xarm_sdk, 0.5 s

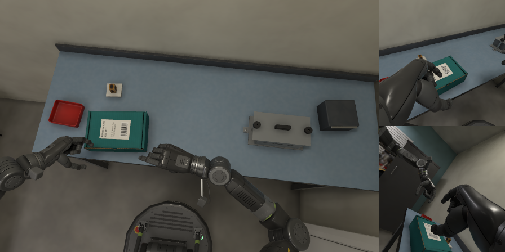R 387 45 217, 8 80 -60, 8 59 80, 39, tips 15 10 125, 15 84 126, 6 44 74, -9 40 66, -21 39 60. L 384 262 196, -6 -59 -81, -99 11 0, 40, tips 15 -9 124, 15 -84 125, 7 -43 74, -10 -40 66, -21 -39 60. Base. Camera 285 -94 1050, 27 3 -96, 12 -99 0
right.set_servo_cartesian([387.1, 45.0, 216.6, 126.7, -0.9, 173.8])
right.set_gripper_position(344)
right.move_thumb(14.8, 9.8, 124.7)
right.move_index(15.2, 83.7, 125.7)
right.move_middle(6.5, 43.6, 74.0)
right.move_ring(-9.4, 40.4, 66.1)
right.move_little(-21.2, 38.8, 59.7)
left.set_servo_cartesian([384.4, 262.0, 195.5, -179.8, -36.0, -96.2])
left.set_gripper_position(350)
left.move_thumb(14.8, -9.1, 124.4)
left.move_index(14.8, -84.2, 125.0)
left.move_middle(6.7, -43.1, 74.0)
left.move_ring(-9.8, -40.3, 65.8)
left.move_little(-21.3, -39.4, 59.8)
base.move(0.0, 0.0, 0.0)

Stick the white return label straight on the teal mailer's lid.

finish()
